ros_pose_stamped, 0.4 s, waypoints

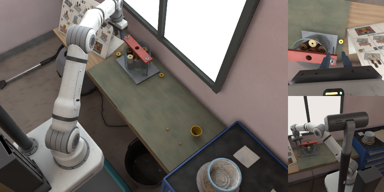R 631 364 212, 5 0 -100, -13 99 0, 36. Base. Camera 8 -555 1285, 36 41 -84, 75 -66 0
pose: {position: {x: 0.6315, y: 0.3641, z: 0.2122}, orientation: {x: -0.063, y: 0.998, z: 0.000, w: 0.025}}
gripper: {position: 0.0361}
base: {forward: 0.0000, left: 0.0000, turn_left: 0.000}

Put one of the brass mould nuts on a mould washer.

pose: {position: {x: 0.5946, y: 0.3846, z: 0.1302}, orientation: {x: -0.274, y: 0.948, z: 0.024, w: 0.158}}
